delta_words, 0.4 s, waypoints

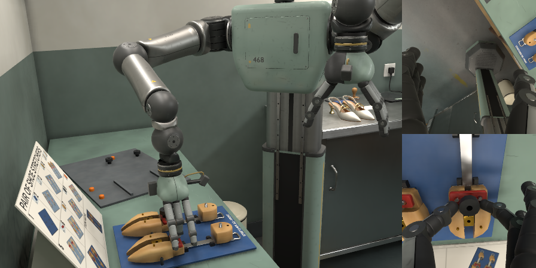R -87 509 882, 2 100 -6, 35 -7 -93, 30, tips 0 -25 144, 23 78 145, 0 23 146, -23 78 145. L 288 222 780, 0 100 0, -89 0 45, 126, tips 0 76 145, 23 -74 147, 0 -74 147, -23 -74 147. Base. Camera 1429, -1 29 96, 100 4 0

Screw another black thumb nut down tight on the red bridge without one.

R up 1 ccw 54 open 6t500497501i500518489m500503500r500520488 L right 0 B500500500
